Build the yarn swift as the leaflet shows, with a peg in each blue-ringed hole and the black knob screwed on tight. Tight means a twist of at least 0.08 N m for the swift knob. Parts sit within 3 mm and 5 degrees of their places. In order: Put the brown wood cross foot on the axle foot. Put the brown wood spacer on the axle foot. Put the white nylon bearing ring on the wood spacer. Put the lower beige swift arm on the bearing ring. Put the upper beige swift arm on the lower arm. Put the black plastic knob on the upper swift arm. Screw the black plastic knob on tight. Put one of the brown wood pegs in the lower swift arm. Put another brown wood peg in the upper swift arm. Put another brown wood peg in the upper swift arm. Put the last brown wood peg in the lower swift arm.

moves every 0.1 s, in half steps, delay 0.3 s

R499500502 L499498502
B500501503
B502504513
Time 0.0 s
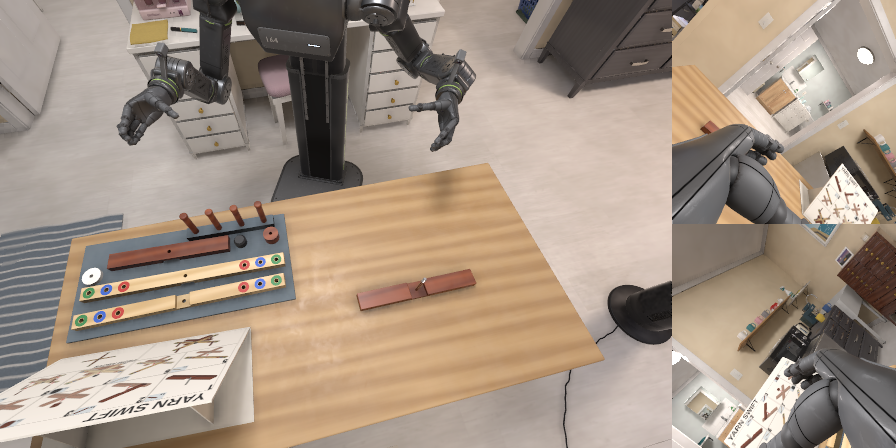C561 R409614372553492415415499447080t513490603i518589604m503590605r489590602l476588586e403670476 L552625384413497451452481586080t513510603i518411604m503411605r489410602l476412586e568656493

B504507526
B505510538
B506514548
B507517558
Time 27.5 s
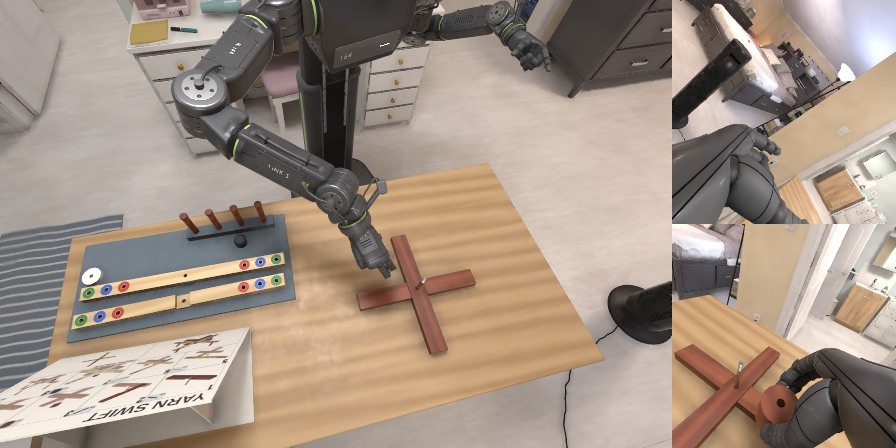C561 R532657316534593512531501405031t513517604i520562605m505562605r492536547l482535542e441599369 L631625443463497407409481536061t513511603i513411604m505463562r492466556l482467550e575656537

R556536486496526499500e583520494
R527532495e548514498
Re526508499
Rt502517496i499492499m500490497r499501500
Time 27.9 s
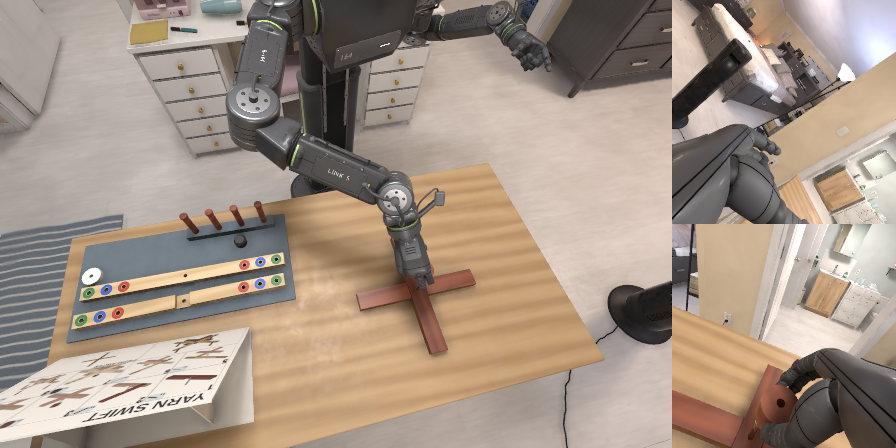C561 R551659311535594503507501400031t513517604i520562605m505562605r492536547l482535542e464602364 L631625443463497407409481536061t513511603i513411604m505463562r492466556l482467550e575656537

Rt502514497i499493499m500492498
hold
hold
Rt500514497
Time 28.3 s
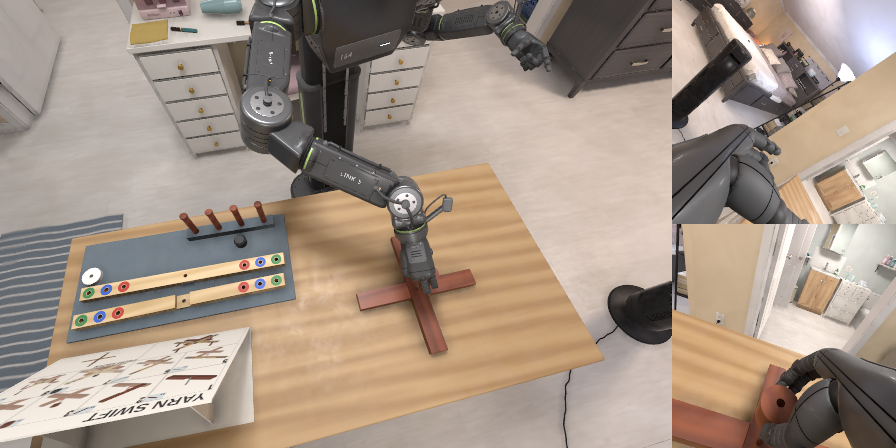C561 R553662310536593500502500400032t513517604i520562605m505562605r491536547l482535542e469603364 L631625443463497407409481536061t513511603i513411604m505463562r492466556l482467550e574656537

hold
R496498501
hold
hold
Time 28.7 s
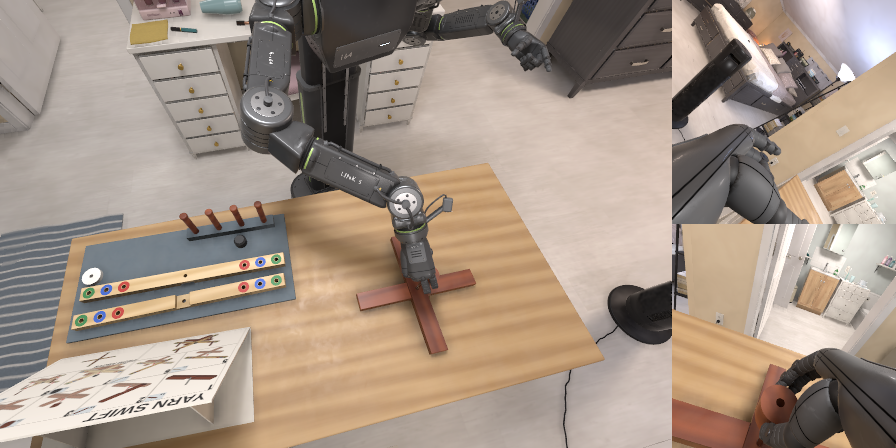C561 R553662310536593500502499400032t514517604i520562605m505562605r491536547l482535542e470603364 L631625443463497407409481536061t513511603i513411604m505463562r492466556l482467550e574656537

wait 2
Rt501513498i499494499
Rt501511498m500493498
Ri499495499m500494498
Rt500511498
Rt500510498i499496499
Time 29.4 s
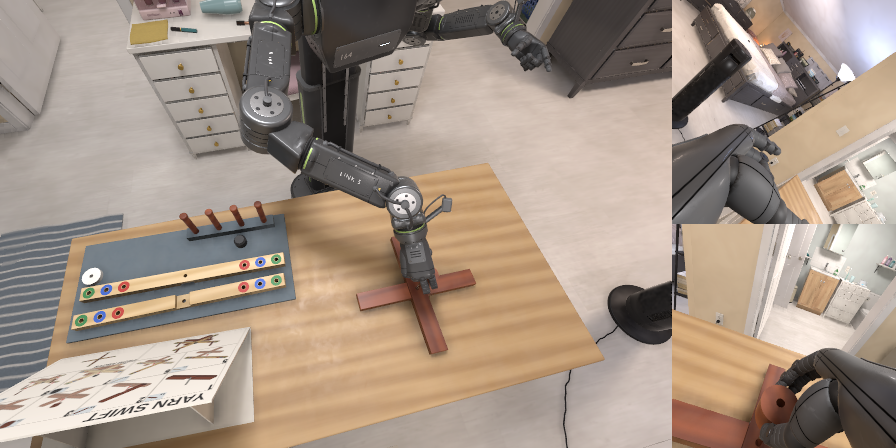C561 R553662310536593500502499400032t513517605i520562605m505562605r491536547l482535542e469603364 L631625443463497407409481537061t513511603i513411604m505463562r492466556l482467550e574656537

hold
hold
R497500501501500503500m500495498
R497506503m500495499
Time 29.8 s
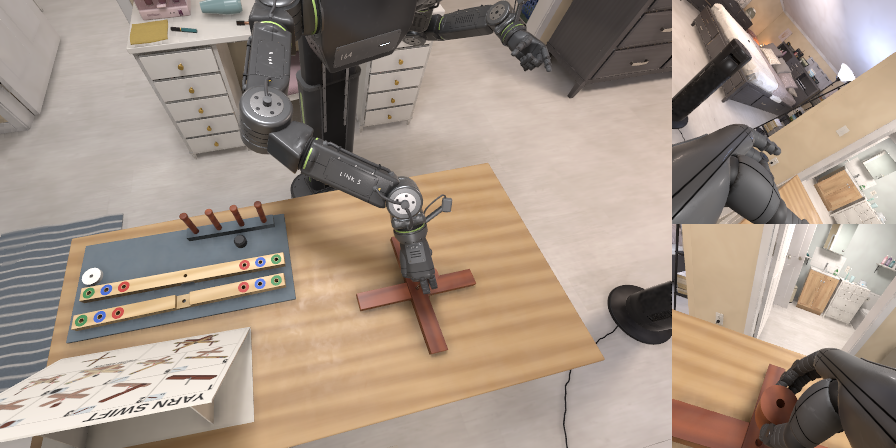C561 R553662310536593500502499400033t513516605i520562605m505562605r491536547l482535542e469603364 L631625443463497407409481537061t513511603i513411604m505463562r492466556l482467550e574656537

R497510503501500504500
R497512503t500509499
R497514501
R497514501
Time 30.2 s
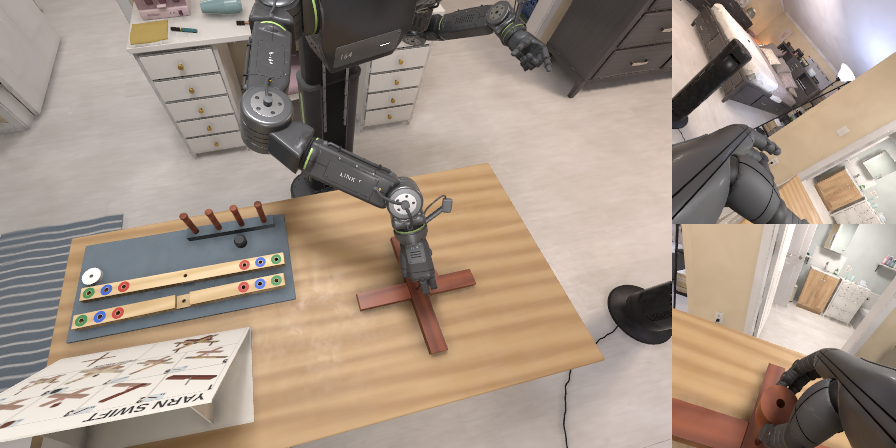C561 R553663310535594501502500400033t513517605i520562605m505562605r491536547l482535542e469603364 L631625443463497407409481536061t513511603i513411604m505463562r492466556l482467550e574656537

R497514501
R497512501
hold
hold
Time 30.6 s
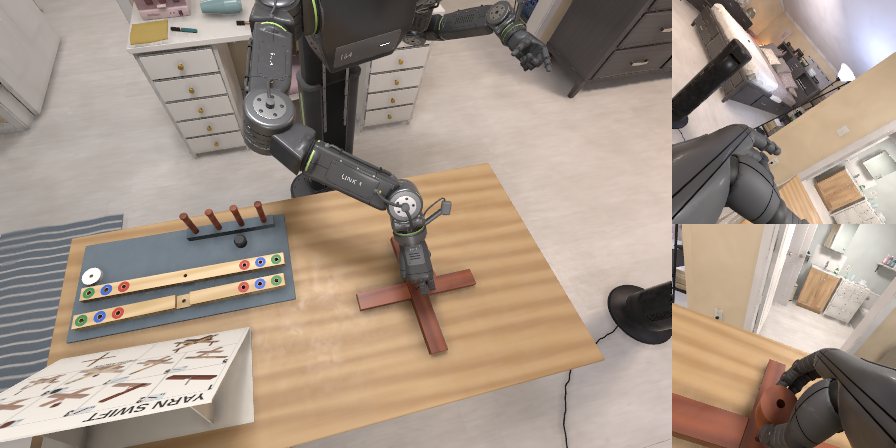C561 R552665310534594501502500400033t513516605i520562605m505562605r491536547l482535542e470604364 L631625443463497407409481536061t513511603i513411604m505463562r492466556l482467550e574656537

hold
hold
R499514502502500501500
R499532502
R499550502501500503500
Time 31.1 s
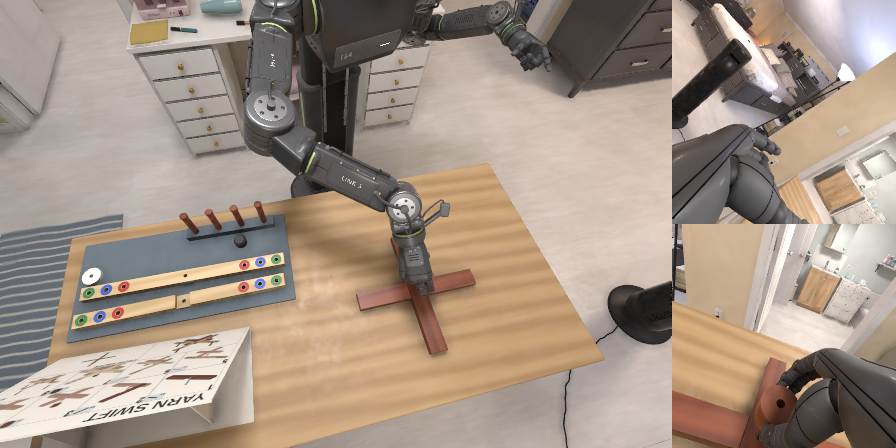C561 R552666310534594500502500400033t513516605i520562605m505562605r491536547l482535542e470605364 L631625443463497407409481537061t513511603i513411604m505463562r492466556l482467550e574656537

R499560502
R499560502
R499552502t500507499i500497500m500496499
R497542501502500501500t500502500i500499500m500499500
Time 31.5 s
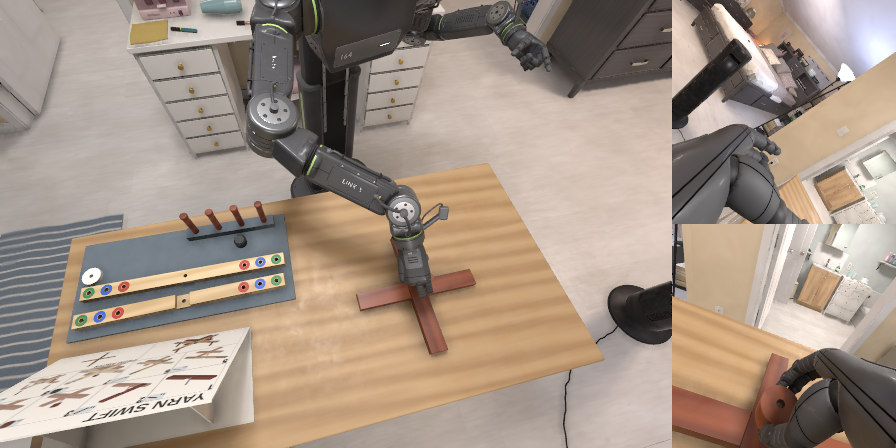C561 R552670310533594501502501400033t513516605i520562605m505562605r491536547l482535542e472607364 L631625443463497407409481536061t513511603i513411604m505463562r492466556l482467550e574656537

R497532501t500499500i500501500m500501500
R499520502500500500500t500499500i500501500m500501500
R499510502t500498500i500502500m500502500
Rt500498500i500503500m500503500
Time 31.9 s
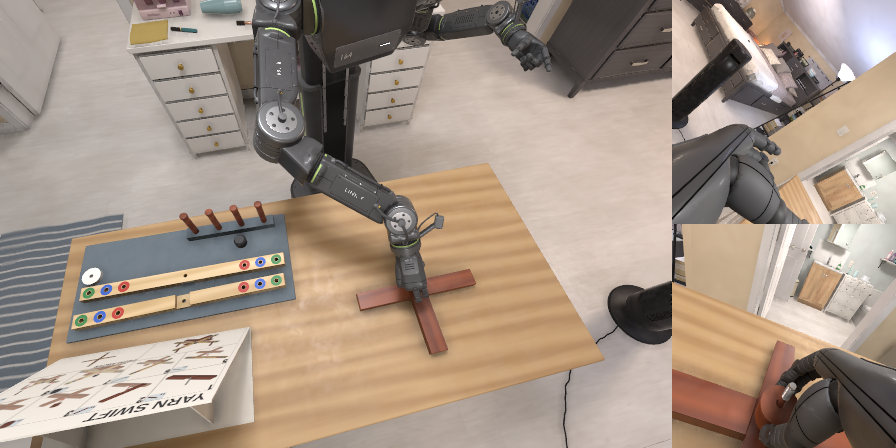C561 R552679310532595502502501400034t513516605i520562605m505562605r491536547l482535542e474612365 L631625443463497407409481536061t513511603i513411604m505463562r492466556l482467550e574656537

Rt500494500i500506500m500505500r500499501l500499501
Rt500493500i500507500m500507500r500500503
Ri500504500r500499504l501498504
Ri500502500
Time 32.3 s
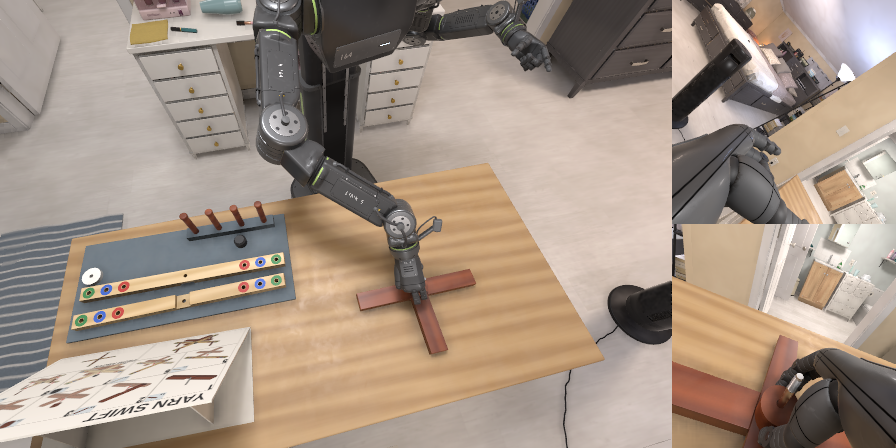C561 R553682310532595502502501400037t513514605i520564605m505564606r491536547l482535542e475614366 L631625443463497407409481536061t513511603i513411604m505463562r492466556l482467550e574656537

Rt500499500r501497504l501499505
R497494501r500498503e503490497
R495476502r500499503l500500503
R489454500
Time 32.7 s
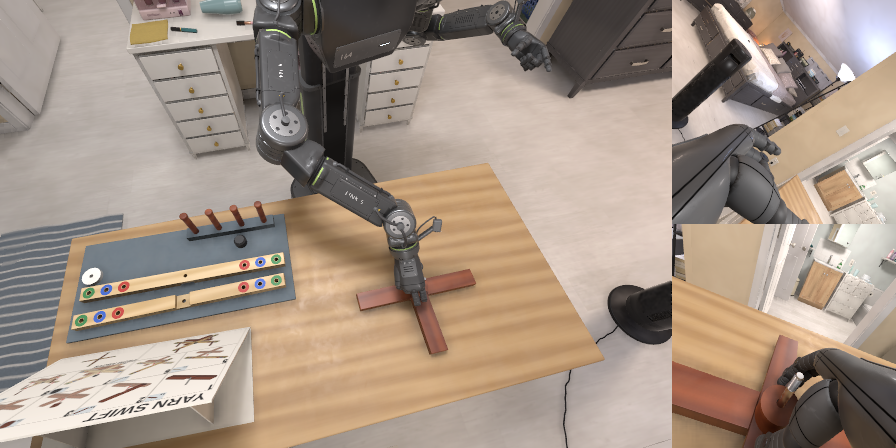C561 R553682310532595502502501400051t513507605i520571605m505571606r491535551l482533546e475614366 L631625443463497407409481536061t513511603i513411604m505463562r492466556l482467550e574656537

R474434501500504500500
R454426503501510498500r500500501
R417430506499520496500
R380444509500528494500e387468508
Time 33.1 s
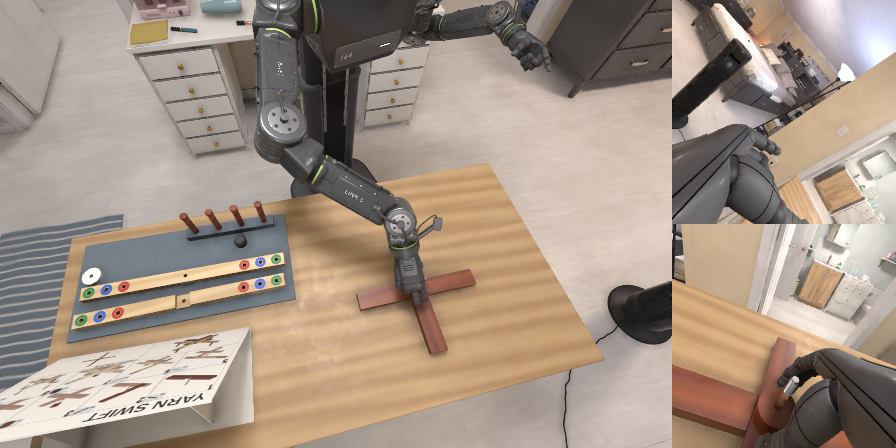C561 R552679310532595502502501400051t513507605i520571605m505571606r491533555l482533550e474612365 L631625443463497407409481537061t513511603i513411604m505463562r492466556l482467550e575656537

R348462513499534491500e365474519
R329478514499536491500e356484533
R322492516499536491500e356492545
R319500517499538491500e363494554
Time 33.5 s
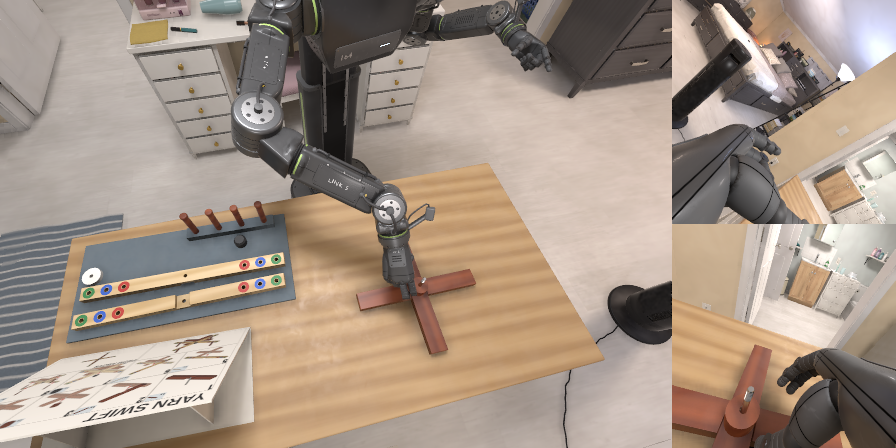C561 R544670310533594499495501400051t513507605i520571605m505571606r491533555l482533550e462606365 L631625443463497407409481537061t513511603i513411604m505463562r492466556l482467550e575656537

R317504518498538493500e370494563
R317506518498538493500e378494571
R317504518498538493500
R317506518496538492500
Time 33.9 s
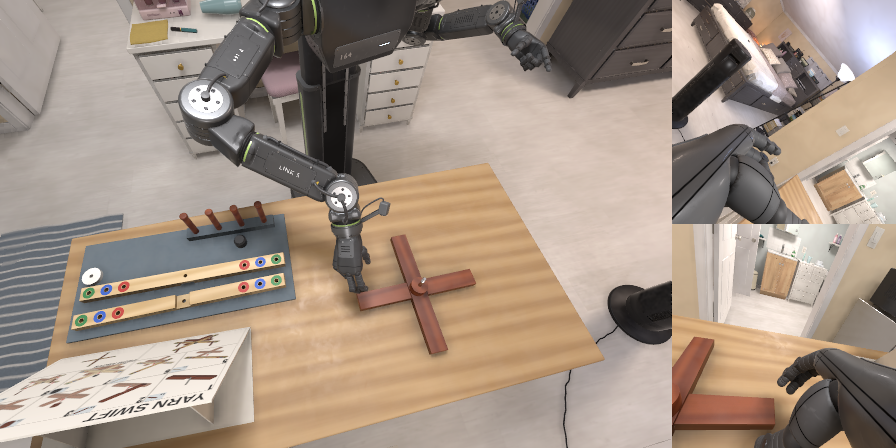C561 R515666312538592490474501403051t513507605i520571605m505571606r491533555l482533550e439604371 L631625443463497407409481537061t513511603i513411604m505463562r492466556l482467550e574656537

R317506518496538492500
R319506517496538494500
R319504517496538494500
R321504518496538494500
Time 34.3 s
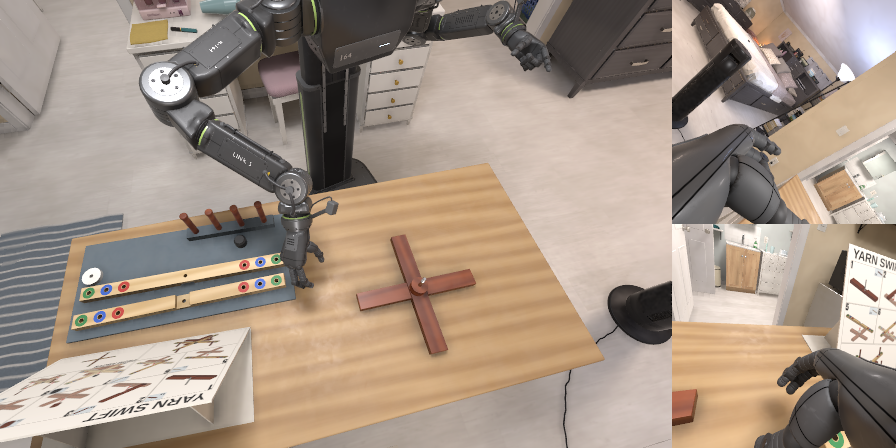C561 R487667314539590481454501411051t513507605i520571605m505571606r491533555l482533550e420603383 L631625443463497407409481537061t513511603i513411604m505463562r492466556l482467550e575656537

R321504518494538494500
R321504518493538495500
R321506518493538495500
R321504518493538495500
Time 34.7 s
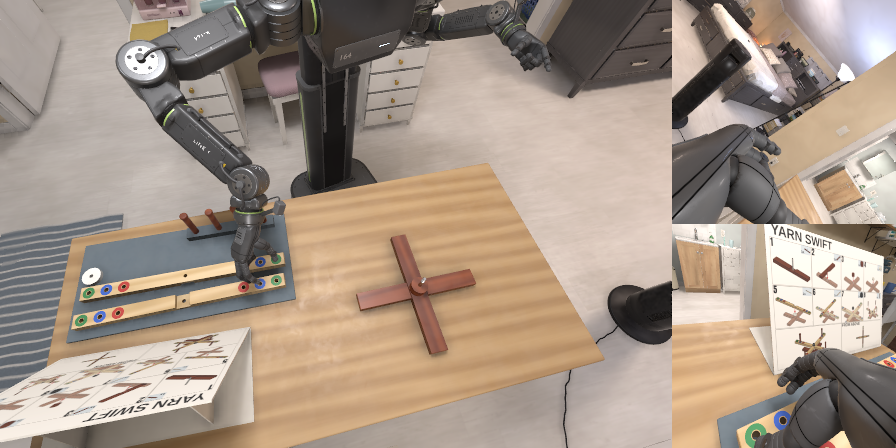C561 R458668316537588471437501422051t513507605i520571605m505571606r491533555l482533550e407601397 L630625443463497407409481537061t513511603i513411604m505463562r492466556l482467550e575656537

R321504518493538495500e473490563 Le498500499
R321504518492538497500
R324504517492540497500
R324506517492540497500
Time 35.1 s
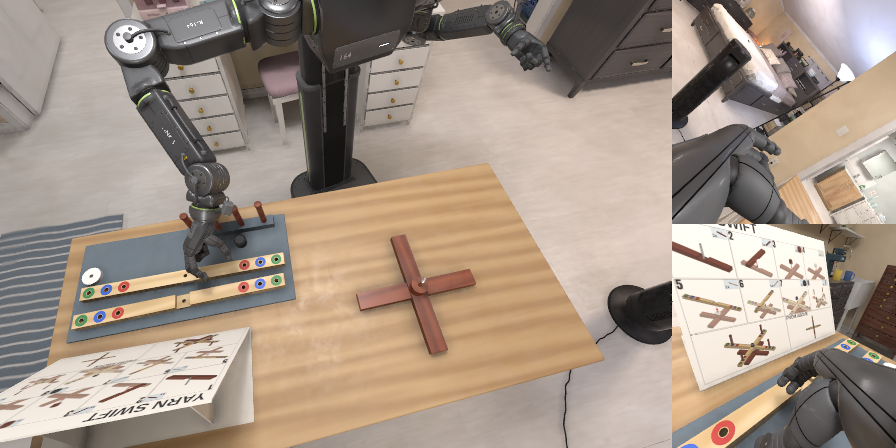C561 R430669318533586461423501437051t513507605i520571605m505571606r491533555l482533550e400598409 L630625443463497407409481537061t513511603i513411604m505463562r492466556l482467550e575656537

R324504517492540497500
R321504518492538499500
R322504516490538498500
R326506515490538498500
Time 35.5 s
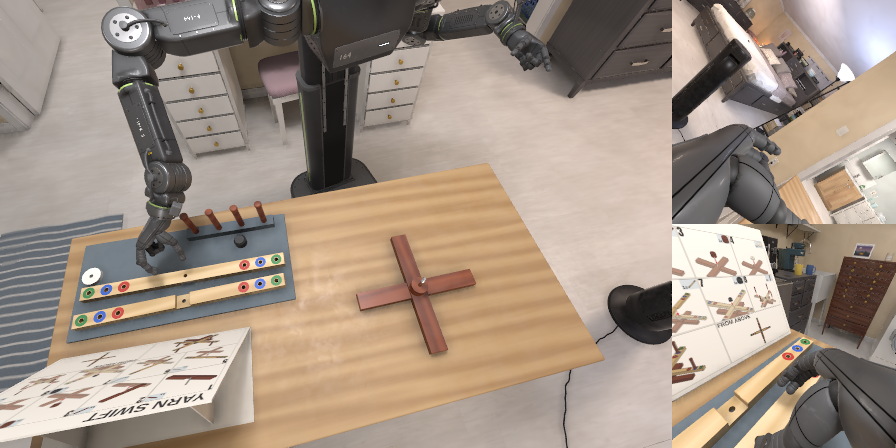C561 R401670320526583451411501454051t513507605i520571605m505571606r491533555l482533550e397597417 L630625443463497407409481537061t513511603i513411604m505463562r492466556l482467550e575656537

R336512513492538499500
R350518509491538501500
R382522502493532502500
R418524496495526502500
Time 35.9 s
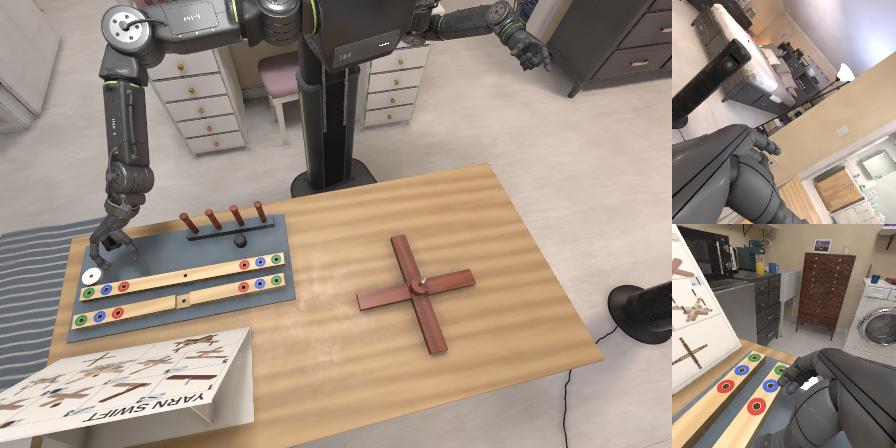C561 R376671322518581444404501471051t513507605i520571605m505571606r491533555l482533550e397597417 L630625443463497407409481537061t513511603i513411604m505463562r492466556l482467550e575656537

R455518494
R481510495
R494502498499504502500
R500500500
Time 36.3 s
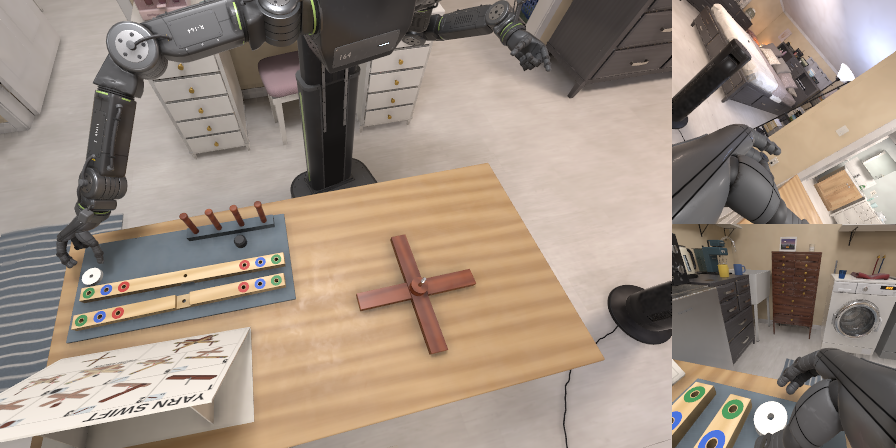C561 R352675323507578438400501490051t513507605i520571605m505571606r491533555l482533550e400600409 L630625443463497407409481537061t513511603i513411604m505463562r492466556l482467550e575656537

hold
hold
hold
hold
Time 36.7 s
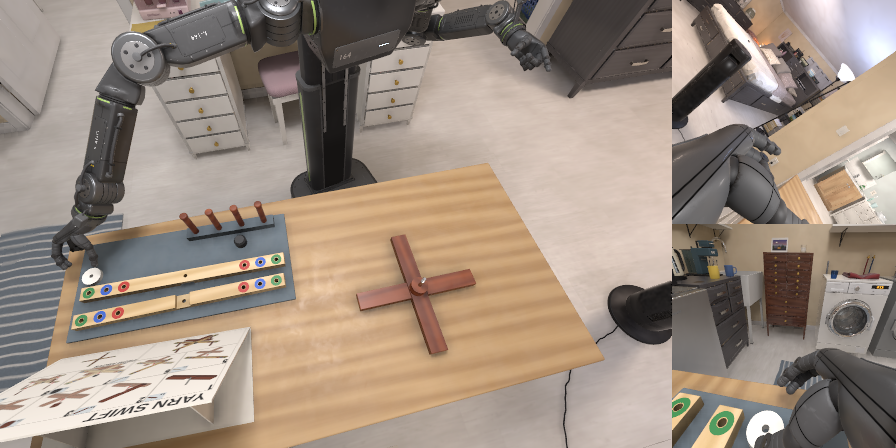C561 R349676322504578437400500494051t513507605i520571605m505571606r491533555l482533550e402602406 L630625443463497407409481537061t513511603i513411604m505463562r492466556l482467550e575656537

hold
R504496501
R506496500
hold
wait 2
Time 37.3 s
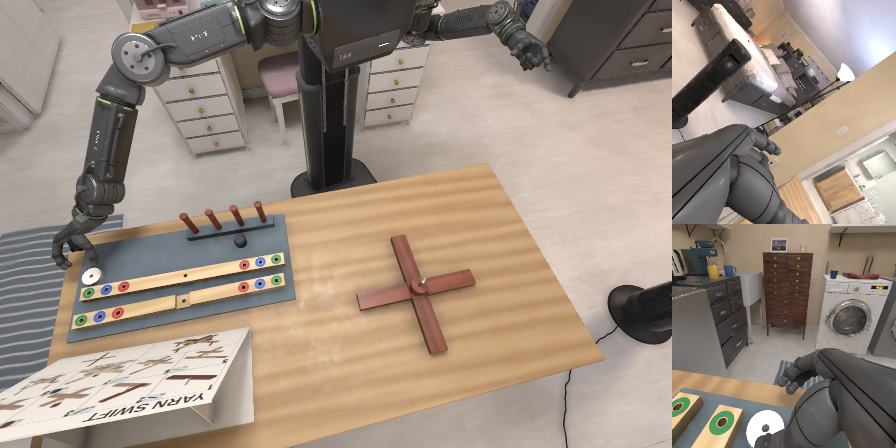C561 R349676322504578437400500494051t513507605i520571605m505571606r491533555l482533550e402602406 L630625443463497407409481536061t513511603i513411604m505463562r492466556l482467550e575656537

hold
Rt500499500i499503501m500496499
Rt500494500i497508501m499482492
Rt500488499i495513499m499471477
Rt500485499i495514498m500472465
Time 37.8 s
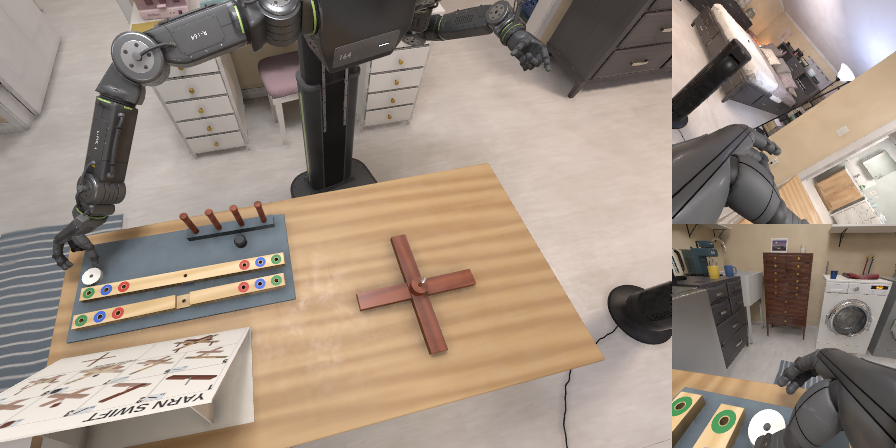C561 R349676322504578437400500494052t513507605i520571605m505571606r491533555l482533550e402602406 L630625443463497407409481536061t513511603i513411604m505463562r492466556l482467550e575656537

Rt500488498i495510497m501484470
Ri497505499m501494483
hold
Rm500500495
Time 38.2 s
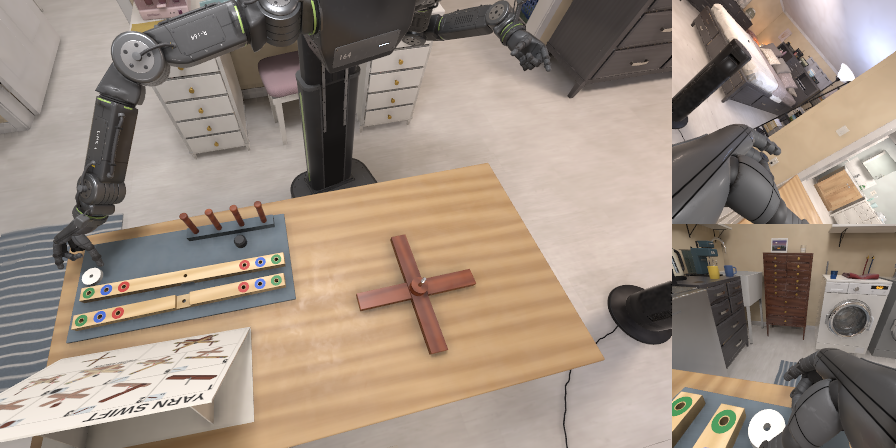C561 R349676322504578437400500494057t512493604i515587605m504539576r491533555l482533550e402602406 L630625443463497407409481537061t513511603i513411604m505463562r492466556l482467550e575656537

hold
Rt500508502i500491502
R502500501t500510502i500490502
R503504499t500509501i500492501
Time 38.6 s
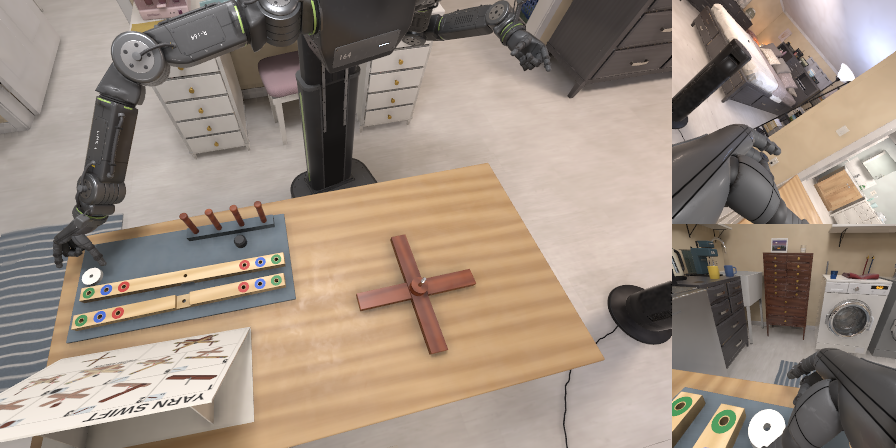C561 R349676322504578437400500494061t512489603i513589604m505537564r491533555l482533550e402602406 L630625443463497407409481537061t513511603i513411604m505463562r492466556l482467550e575656537

R503508499i500495500
R501512496t500503500i500496500
R502516494t500504500i500496500
R505522491i500497500
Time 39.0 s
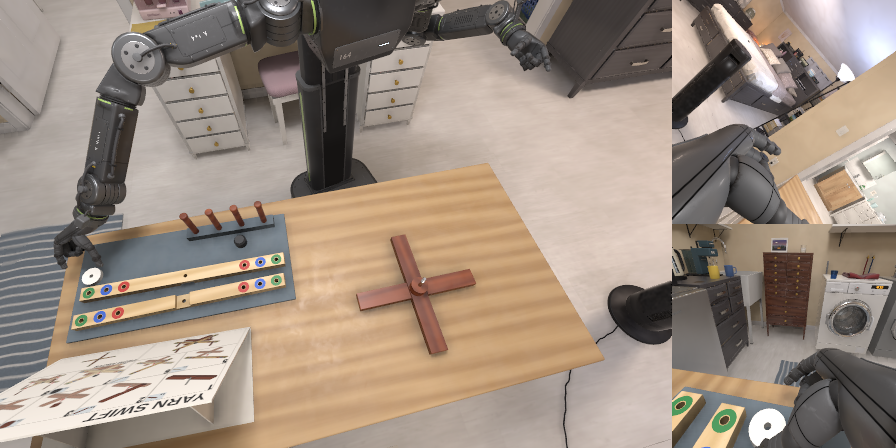C561 R350677322504578437400500494046t513499605i513579605m505537562r491533555l482533550e402602405 L630625443463497407409481537061t513511603i513411604m505463562r492466556l482467550e575656537

R504532489t500508500i500492500m500500498r500501498l500500499
R504538489t500503500i500496500m500499500r500501500l501500500
R502538488t500507500i500493500m500500501
R502532490t500509500i500490500r500500501l500500501
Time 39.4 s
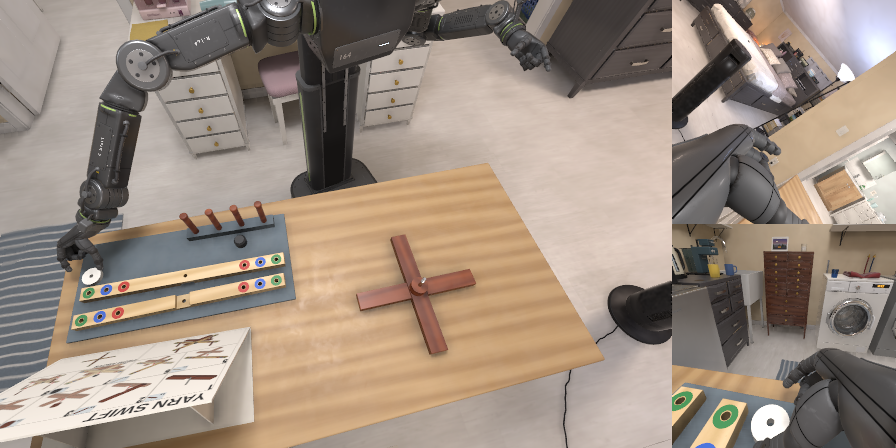C561 R350680321504578437400500494040t513503605i513574605m505537562r491533555l482533550e404603403 L630625443463497407409481536061t513511603i513411604m505463562r492466556l482467550e575656537

R502520494t500509500i500495500
Rt500504500i500495500
R502504501t500499500
R502500501t500505499i501490498m500500498r500500499l500500499
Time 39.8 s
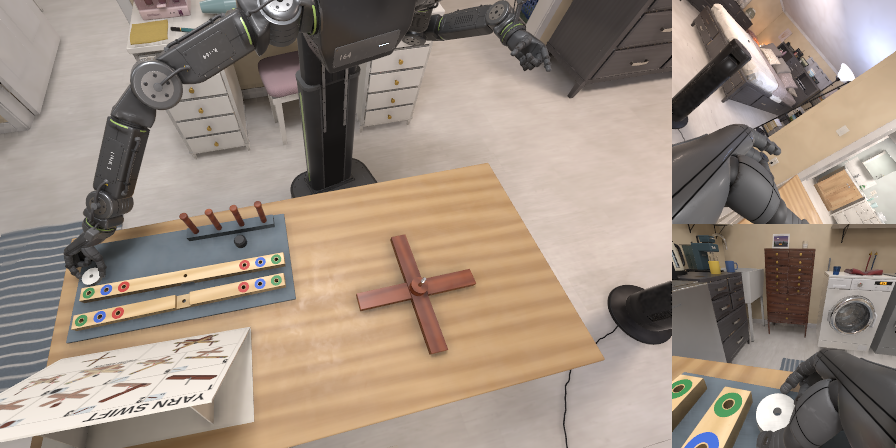C561 R350686319504578437400500494025t512512605i513564606m505537563r492534555l482533550e408608397 L630625443463497407409481536061t513511603i513411604m505463562r492466556l482467550e575656537

R502490501t500511498i502486497m500500497r500500497l501500498
R502474501t500509498i501490498
R500454500t499505499i500496499m500500497l501500498
R501440503t500505500r500500498l500500498
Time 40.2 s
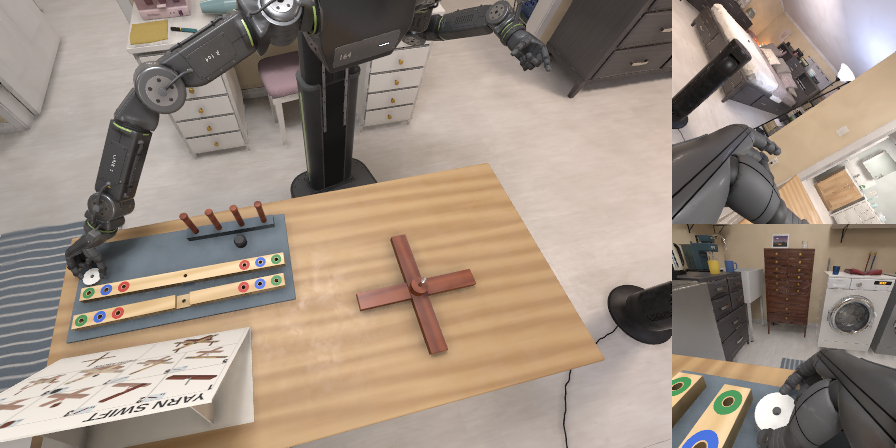C561 R350686319504578437400500494025t513512605i513562605m505537562r492534555l482533550e409610396 L630625443463497407409481537061t513511603i513411604m505463562r492466556l482467550e575656537

R501438503m500500497r500500498l500500498
R501444503i500495500r500500498l500500498
R501462503m500500498r500501498
Rl500501499
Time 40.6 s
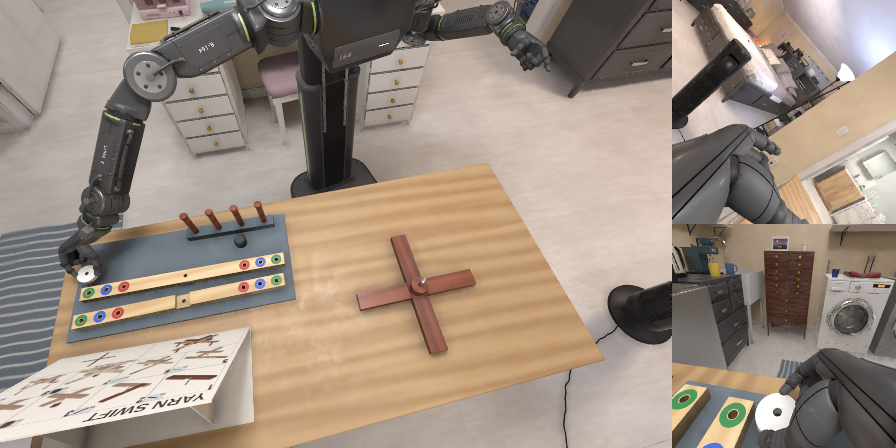C561 R350680319503578438400500494025t512512604i513562605m505537558r492534552l482533547e406606399 L630625443463497407409481536061t513511603i513411604m505463562r492466556l482467550e575656537

Rt501507499i501492499l500501499
hold
hold
R504494501
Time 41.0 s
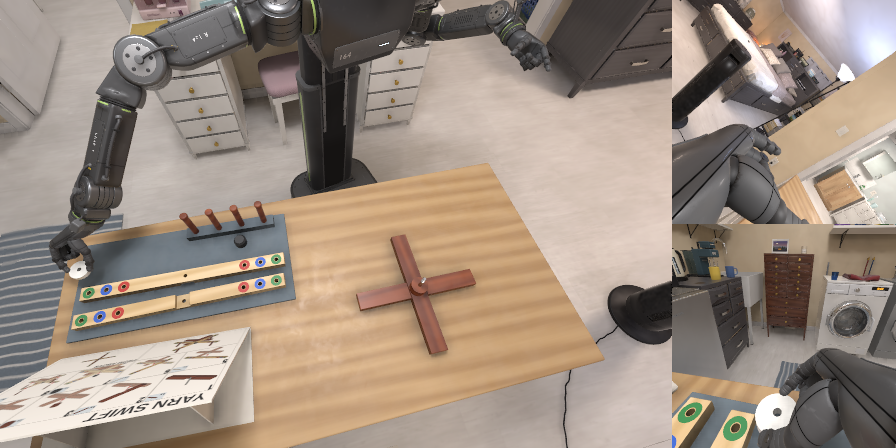C561 R350674319503578438400500494025t512512605i512562605m505537556r492535550l482534545e403602404 L630625443463497407409481536061t513511603i513411604m505463562r492466556l482467550e575656537

R510480502498496499500
R523464500500494500500
R553452500500488500500
R591450497500482500500
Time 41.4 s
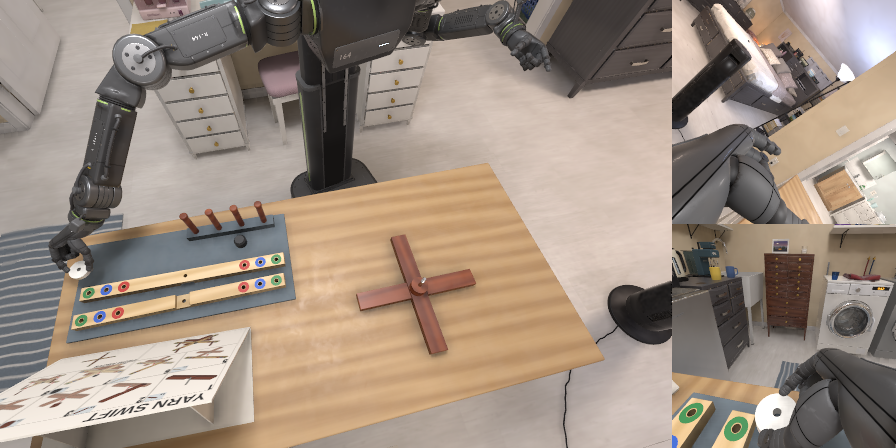C561 R350674319504578437400500494024t512512604i513562605m505537556r492535550l482534545e403602404 L630625443463497407409481537061t513511603i513411604m505463562r492466556l482467550e575656537

R625458495498476499500t501509499i501492499m500500499
R650470493498472499500t501510499i501490498r500501499l500501499
R665482492498472499500t501512499i501489498m500501498r500501498
R671490492498470499500t501513498i501488497l500501498
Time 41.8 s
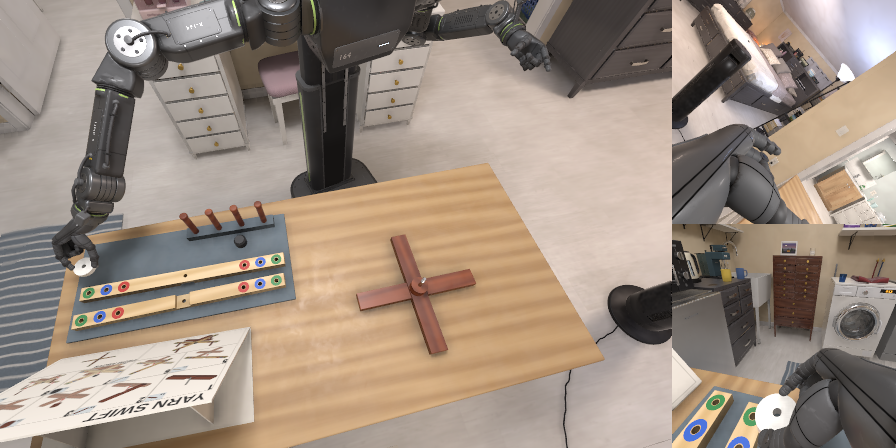C561 R359668318508578438401500488024t512512604i513562605m505537556r492535550l482534545e399600411 L630625443463497407409481537061t513511603i513411604m505463562r492466556l482467550e575656537

R675494492498470499500t501514498i501487497
R675496493500470500500t499497501i499508502m500499506r500498505l500498504
R670496494501472498500
R627496495501478498500
